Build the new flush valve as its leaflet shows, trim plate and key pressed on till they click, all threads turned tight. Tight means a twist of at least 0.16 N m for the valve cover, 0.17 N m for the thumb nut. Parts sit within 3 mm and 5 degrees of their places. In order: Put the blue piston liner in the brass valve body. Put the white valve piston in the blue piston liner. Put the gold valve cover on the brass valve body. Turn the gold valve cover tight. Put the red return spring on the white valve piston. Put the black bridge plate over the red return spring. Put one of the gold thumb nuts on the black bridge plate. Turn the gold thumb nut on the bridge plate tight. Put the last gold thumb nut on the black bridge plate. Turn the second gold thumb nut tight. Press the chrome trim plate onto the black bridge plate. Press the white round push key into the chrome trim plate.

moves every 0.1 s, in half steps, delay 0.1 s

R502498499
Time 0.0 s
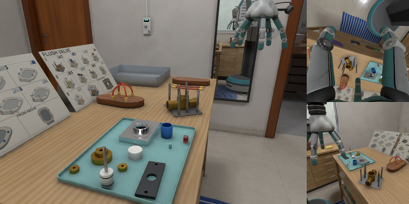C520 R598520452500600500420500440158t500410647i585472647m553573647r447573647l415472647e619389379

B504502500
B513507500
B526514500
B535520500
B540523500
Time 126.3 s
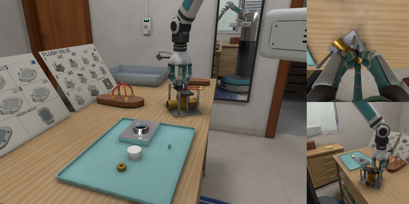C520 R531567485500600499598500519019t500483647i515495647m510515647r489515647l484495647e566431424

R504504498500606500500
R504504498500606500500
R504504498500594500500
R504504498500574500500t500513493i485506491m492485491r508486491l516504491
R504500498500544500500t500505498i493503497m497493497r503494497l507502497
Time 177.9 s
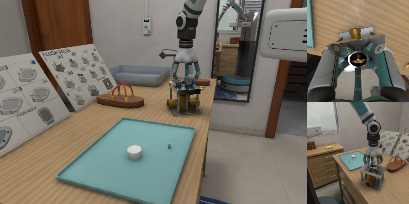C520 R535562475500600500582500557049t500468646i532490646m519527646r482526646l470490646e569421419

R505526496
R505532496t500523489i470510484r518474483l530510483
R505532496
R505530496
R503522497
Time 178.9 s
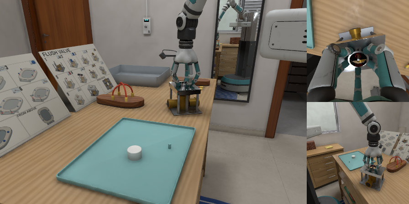C520 R535563475500600500582500557049t500468646i532490645m519527646r482526645l470491646e569421419

hold
R502494499
R502498499t500518492i477507489m486480489r514480488l524507488
Rt500506498i492502497m495493497r505493497l509503497
Rt500499500i500500501m500500501r500500501l500500501
Ri501500500m500501500r500501500l499500500
Rt500499500
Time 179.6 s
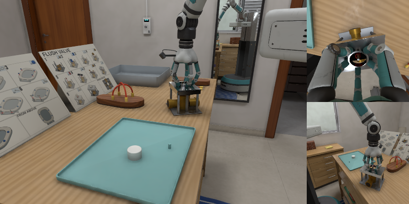C520 R535562475500600500582500557052t500466646i534490646m520528646r481527646l469490647e569421419

R502500499i500500499m500500499r500500499l500500499
Rt500498499i502499499m502502499r499502499l498499499
Rt500494500i506498500m504504500r496505500l493498500
Rt500494500m504505500r495506500l492497500
Ri504498501m502503501r497504501l495498501
Ri501499501
Ri499500501
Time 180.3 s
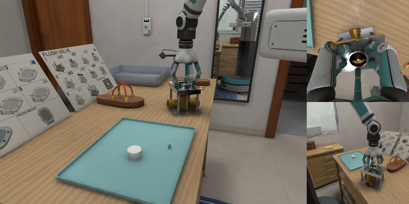C520 R535562475500600500582500557065t500460646i540488646m524533646r476533646l462488646e569421419

hold
Ri499500500
Rl499499500
hold
Rl498499500
R502500499
hold
Rr499500500
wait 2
R501488497
R499474492
R489462472l500501500
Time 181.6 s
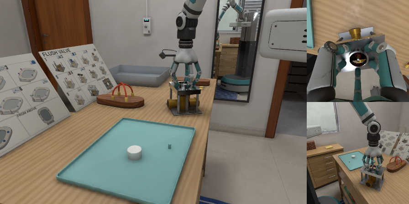C520 R535562475500600500582500557066t500459646i539487647m524533647r476533646l460487646e569421418

R476464447t500501500i498501500m499498500r501499500l501501500
R461480419t500500501i499500500m500499500r501500500l501500500
R452502399t500504499i494502498m496495498r504495498l506502498
R446516391t500501500i499500500m499499500r501499500l501500500
R446522391t500502500i499500500m499499500r501499500l501500500
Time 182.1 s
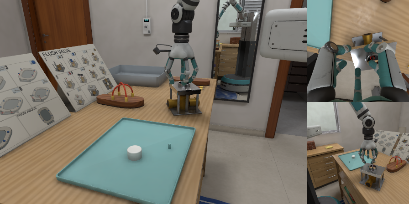C520 R527556459500600501582500557063t500460647i537488646m523532646r477532646l462488646e565413409

R448522390t500505499i493502499m496494499r504495499l506502499
R448522390t500500501i500500501m500500501r500500501l500500501
R448522390t500502500i497501500m498497500r502498500l503501500
R448522390t500498501i504499501m502503501r498502501l498499501
R448522392
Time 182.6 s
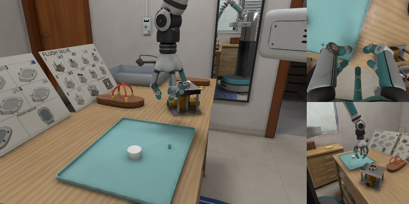C520 R512563429500600501582500557056t500463647i533489646m521529646r479529646l465489646e553412397

R448522392
R448522390
R448522390
R449522393
R452526399
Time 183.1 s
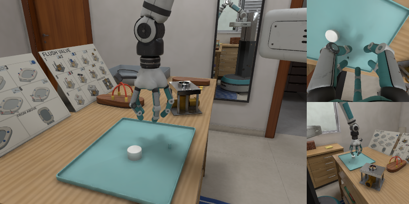C520 R497569400500600501582499557059t500462647i536488647m522531647r478530646l464488646e541416382

R459532415
R471538436
R483536464
R494528483
R500514496
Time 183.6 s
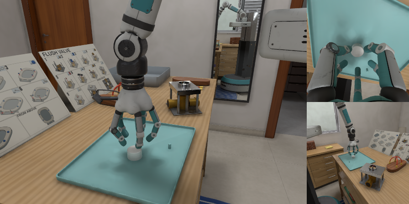C520 R488578380500600501582499557059t500462647i536488647m522531647r478530646l464488646e532424371

hold
R503498501
hold
hold
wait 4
R501508502t500503500i497501500m498497500r502498500l503501500
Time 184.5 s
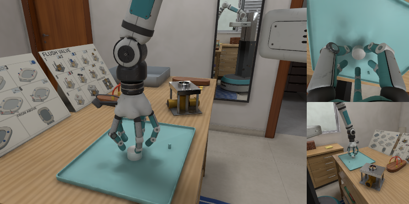C520 R487580380500600500582500557059t500462647i536488647m522531647r478530646l464488646e531426371

R500520504t500504499i495502499m497496499r503496499l504502499
R500526504t500502500i499500500m499499500r501499500l501501500
R501526502t500503500i497501500m499498500r502498500l503501500
R502516499t500504500i496501500m498497500r502497500l504501500
R504506498t500505500l504501500
